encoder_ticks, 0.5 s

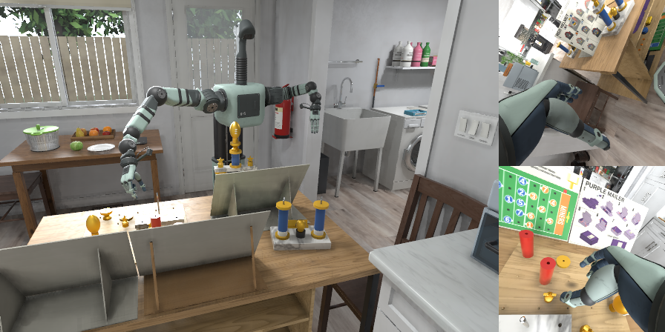R joints 149 72 -37 65 -20 -21 -15, 398 -685 964, 28 32 -91, 72 -69 -2, 37, tips 13 5 105, 13 73 105, 5 36 63, -8 34 56. L joints 99 132 99 136 72 -27 -118, 218 400 1048, 1 1 -100, -77 64 0, 81, tips 13 10 103, 18 -89 104, 3 -90 105, -11 -90 102. Torso joints 814. Base. Camera 1614 -948 1507, -79 51 -34, 54 84 1
3744,2864,1622,2785,1826,1814,1873,37,13,5,105,13,73,105,5,36,63,-8,34,56,3170,3550,3176,3592,2870,1743,710,81,13,10,103,18,-89,104,3,-90,105,-11,-90,102,814,0,0,2048

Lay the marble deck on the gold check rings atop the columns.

3569,3006,1871,2717,1844,1703,1649,37,13,6,105,13,72,105,4,36,62,-8,34,56,3170,3550,3176,3591,2870,1743,710,81,13,10,103,18,-89,104,3,-89,105,-11,-90,102,814,0,0,2048
